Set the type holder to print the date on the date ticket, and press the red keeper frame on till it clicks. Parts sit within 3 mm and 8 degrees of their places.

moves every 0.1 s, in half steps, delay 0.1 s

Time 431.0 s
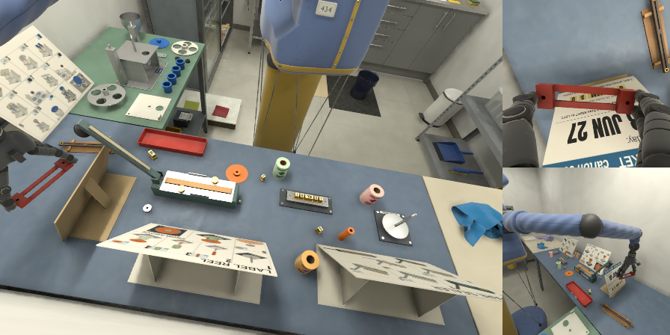C555 R363655337500600499543501590153t500405675i515593677m485592676e399550440

R554412458503514500500e526458453
R566422463501516501500e524448457
R581434470500516500500e520446467
R603454482501518499500e514462483
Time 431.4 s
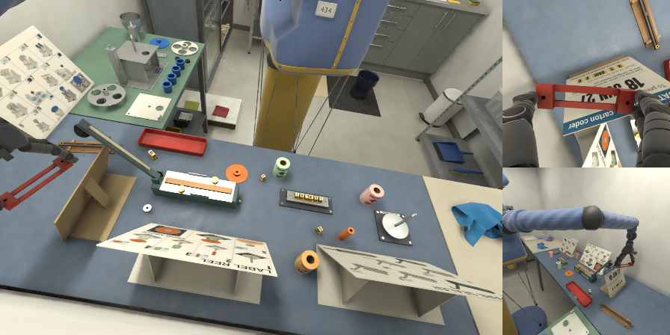C555 R378637327500600499555501584153t500405675i515593677m485592676e403538434

R619474497501520499500e506480494
R627490505501520499500e503492497
R628500508501520499500e501500499
R630508511500520497500t500527509i500477507e503506491
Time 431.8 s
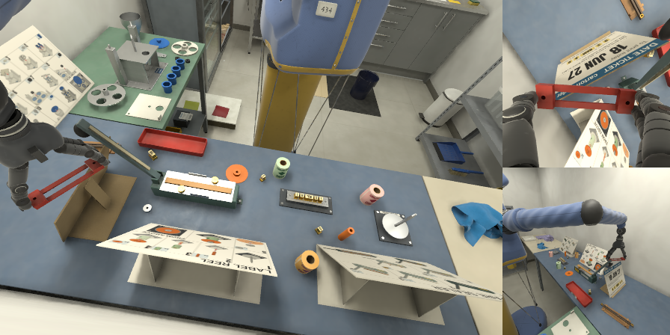C555 R400634327499600500565501576153t500405675i515593677m485592676e403535435

R628516514500520497500e503508491
R626526518500520497500e504512487
R624530521500522497500e505508486
R624532521500522497500
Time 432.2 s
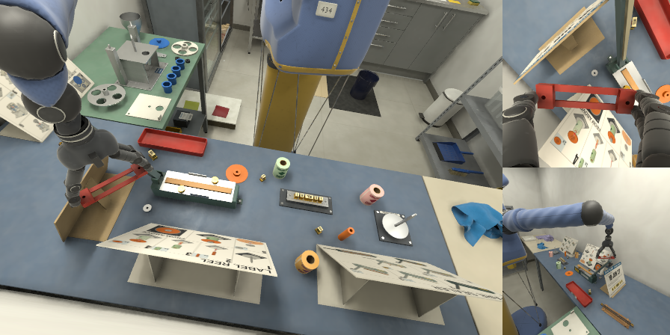C555 R426638329499600499576501565153t500405675i515593677m485592676e403536435

R624534524500522497500
R625534522500522497500
R624534521500520497500e519508460
R624534521500520497500e523502456
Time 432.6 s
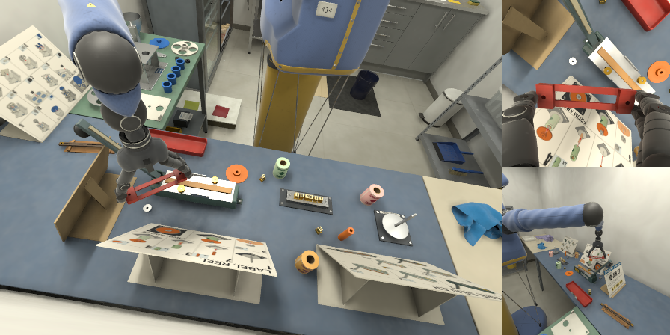C555 R451646333499600499586501552153t500405675i515593677m485592676e405537430

R625534522500522497500e527502451
R625532522500522497500e530506448
R624532521500520497500e534508444
R624532521500520497500e538510440
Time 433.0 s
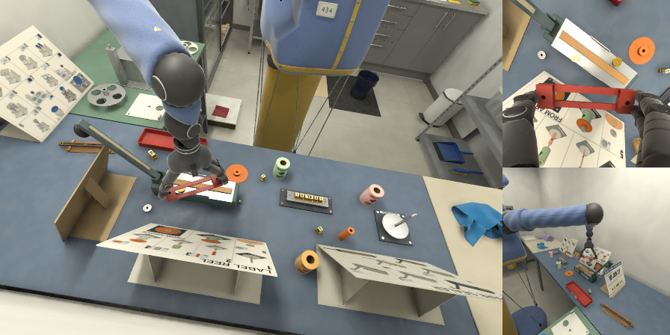C555 R477653337499600499593501538153t500405675i515593677m485592676e411536419

R625534522500520497500e542516435
R624532521500520497500e548516432
R624534521500520497500e558514428
R624534521500520500500e559516426
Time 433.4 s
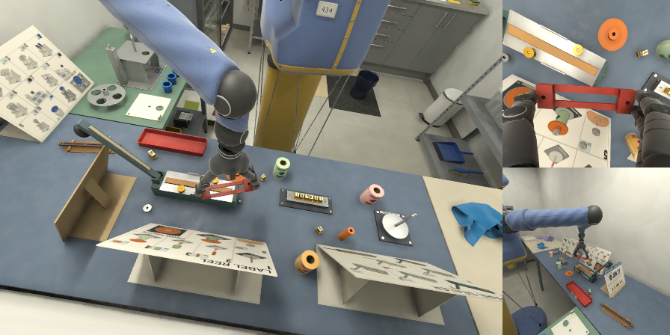C555 R502661342500600500597501523153t500405675i515593677m485592676e421538405

R624532521500518500500e565520426
R624532521499518499500e573522426
R622532522500518497500e575524430
R624530521500518497500e579528432
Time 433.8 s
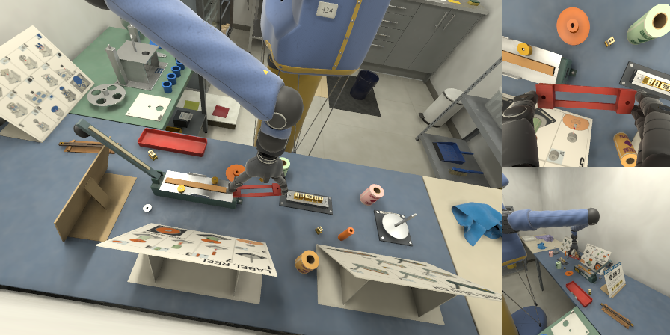C555 R528669345499600499600501509153t500405675i515593677m485592676e436541388

R624532521499516499500e587532431
R625534522499516499500e590532434
R624532521499514499500e595534438
R621532521500514500500e599538442
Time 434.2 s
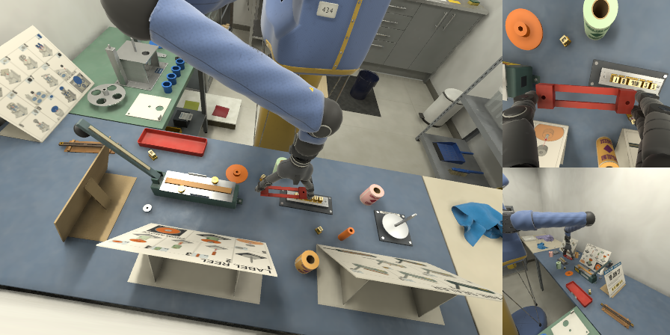C555 R554676349499600499600501496153t500405675i515593677m485592676e456546372

R614530520500512500500e595532449
R599528517499510499500t500526508i500476507m500479507e584534461
R577526515499508499500e560532472
R548530513e541528483
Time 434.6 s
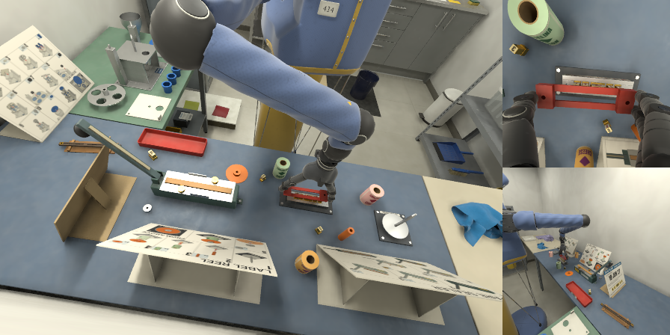C555 R576683353499600499599501488153t500405675i515592677m485592677e477552361

R526522505
R510514504
hold
hold
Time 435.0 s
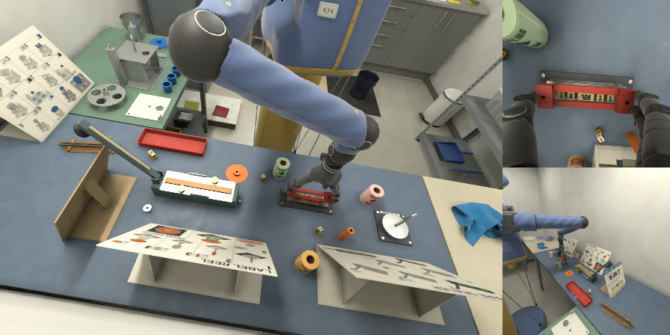C555 R581688354499600500599501487153t500405675i515592677m485592677e484556359

R503498500499500499500
R501500499
R501502499497502500500
hold
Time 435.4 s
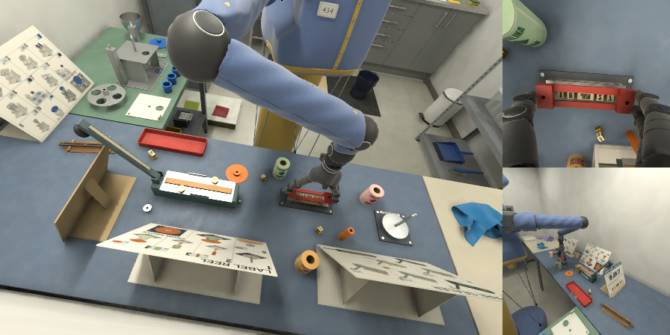C555 R581688353500600499599500487153t500405675i515592677m485592677e483557359

R503502503
R500502503
R500502503
R501500501
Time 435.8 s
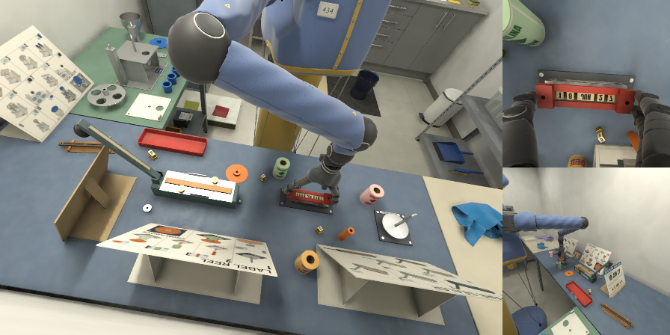C555 R580689353500600498599500486153t500405675i515592677m485592677e484558359

hold
R504500504
R503502503
R501502501
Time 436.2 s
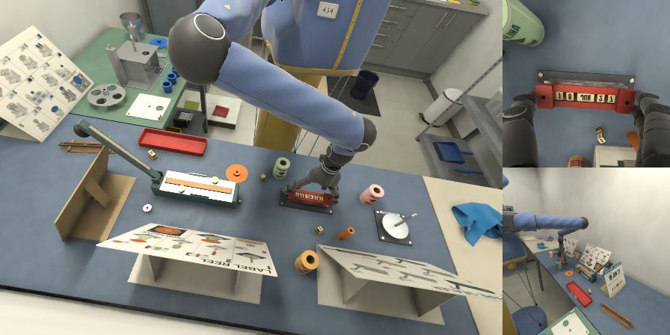C555 R581690353500600498599500486153t500405675i515592677m485592677e484558359

R501500501
hold
R501498501
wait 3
R503500503
R503504503
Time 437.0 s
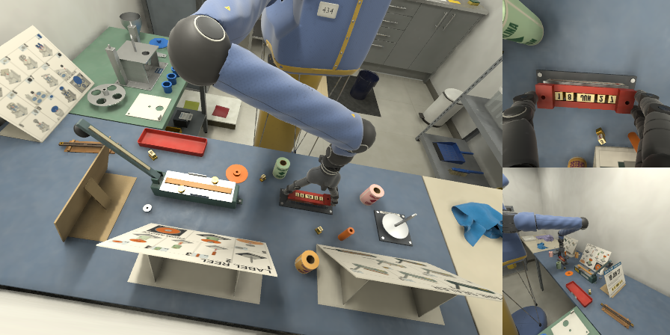C555 R581690353500600498599500486153t500405675i515592677m485592677e484559359

R500506503
R500506503
R501504501t500526508i500475507
R503504503
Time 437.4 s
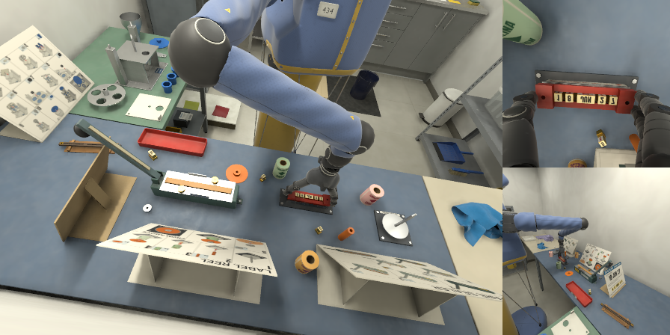C555 R580692353500600498599500486153t500405675i515592677m485592677e484560359

hold
hold
hold
R501502501
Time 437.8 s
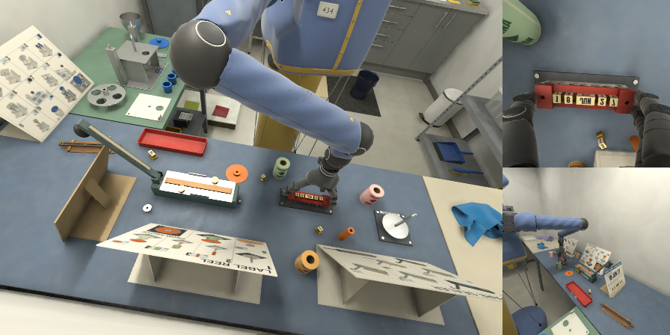C555 R581693353500600498599500486153t500404675i515591677m485591677e484561359

R501506501
R503510503
R503512503i500477507m500481506
R501514501
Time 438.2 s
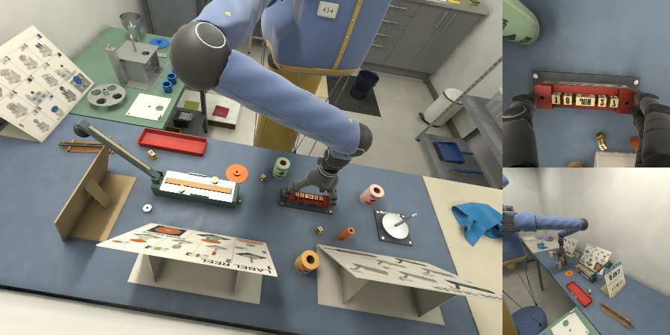C555 R581694353500600498599500486153t500403674i515591677m485591677e484561359

R500518503
R500520503t500531510i500479507
R500520503
hold
hold
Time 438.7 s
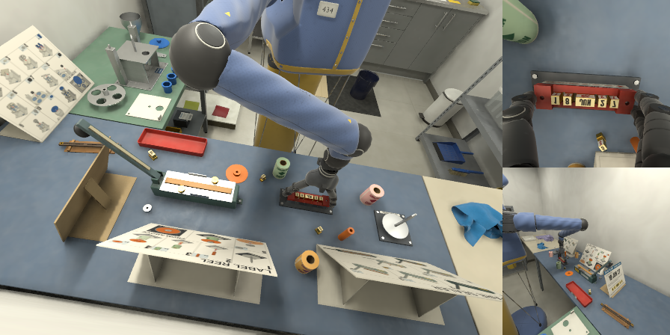C555 R581694353500600498599500486153t500404674i515592677m485591677e484562359

R500510503
R500502503
R500494503
R501488501
R503488503
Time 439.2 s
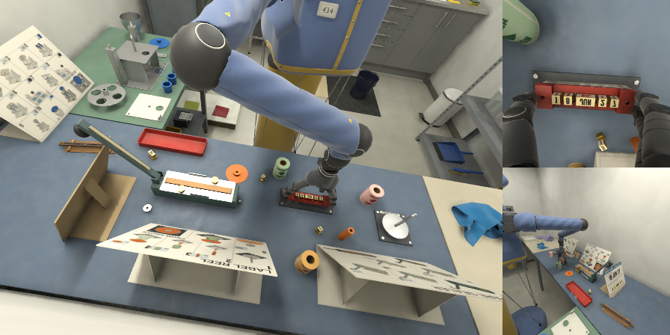C555 R581694353500600498599500486153t500405675i515592677m485592677e484562359

hold
hold
R503494503t500514506i500489504m500490504
R503496503t500500499i500501500m500500501
Rt500499499i500502499m500501500
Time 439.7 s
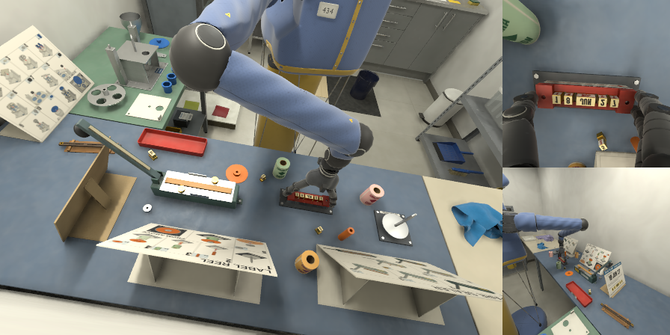C555 R581694353499600498599500486153t500404675i515592677m485592677e484562359

R501494501t500498499i500503499m500502499e493494502
R501480501t500497499i500503498m500503498e497482500
R501460501t500494496i500507495m500508495
R502438504503500500500t500487490i500515489m500515489
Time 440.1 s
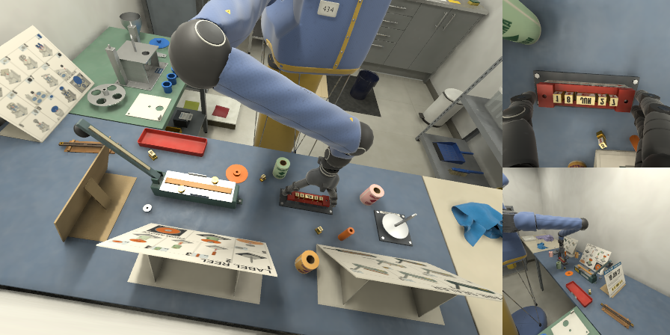C555 R581691353500600498599500486153t500401673i515596675m485595676e484558359

R501420501t500489491i500512491
R501422501t500494495m500508494
R501428501e493454504
R503442503503500500500
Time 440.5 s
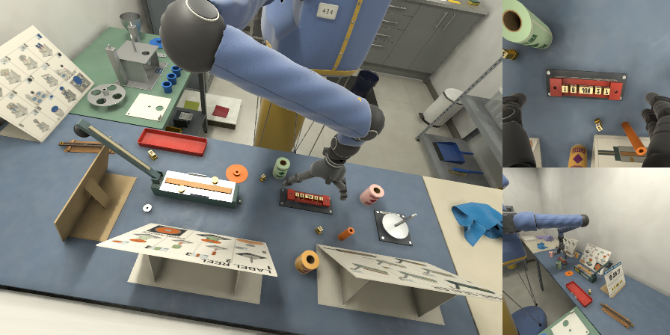C555 R580678353500600499599499486153t500390664i515608666m485608666e481551360

R504454501
R501478501
R501490501
hold
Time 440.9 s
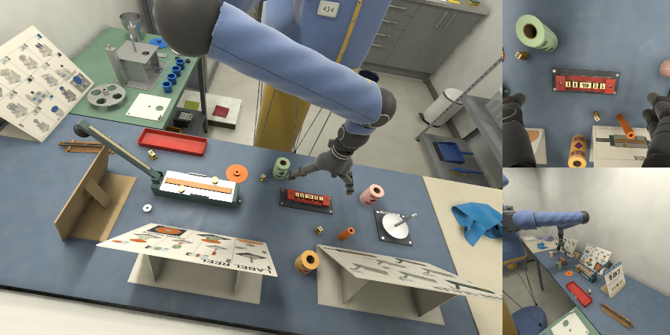C555 R581669353501600500599499486153t500390664i515609666m485609666e480545360

hold
hold
hold
hold
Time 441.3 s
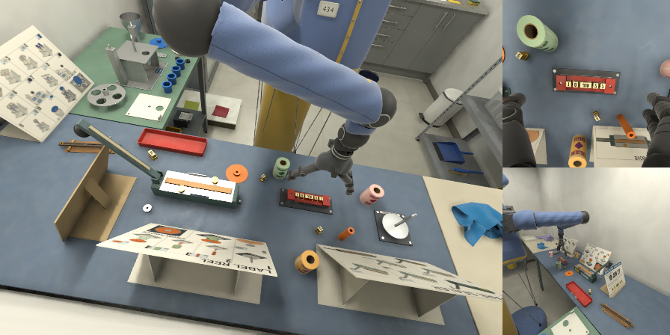C555 R581669353500600500599500486153t500390664i515609666m485609666e480545360

hold
hold
hold
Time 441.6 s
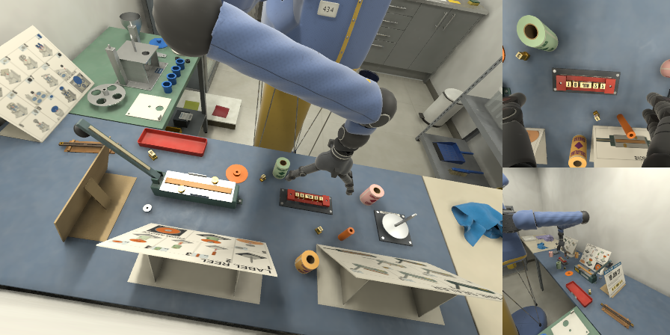C555 R581669353500600500599500486153t500390664i515609666m485609666e480545360

hold
hold
hold
hold
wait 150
done
